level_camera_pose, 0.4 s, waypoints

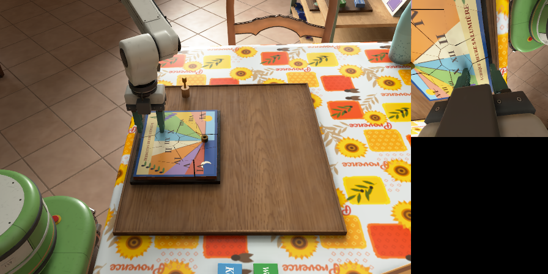R -177 717 830, 0 100 0, -100 0 3, 48. Base. Camera 759, -3 68 74, 100 4 0
R456679457500600500400500503048 B500500500

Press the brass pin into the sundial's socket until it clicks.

R456678458500600500400500503060
